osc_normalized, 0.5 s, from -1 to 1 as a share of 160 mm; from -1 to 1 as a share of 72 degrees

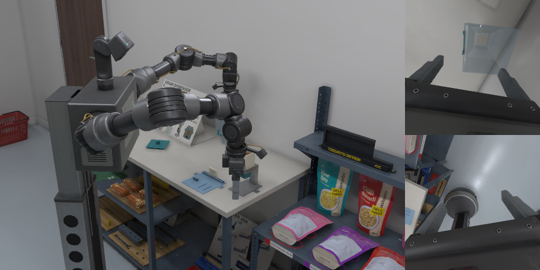R 550 -313 1105, 0 0 -100, 0 -100 0, 110. L 528 619 1017, 0 -1 -100, 59 81 0, 110. Base. Camera 516 -1604 1854, -5 92 -40, 100 6 0

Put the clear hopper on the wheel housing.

[0.000, 0.000, 0.000, 0.000, 0.000, 0.000, -1.00, -0.013, 0.174, -0.015, 0.001, 0.002, 0.079, -1.00, 0.000, 0.000, 0.000]
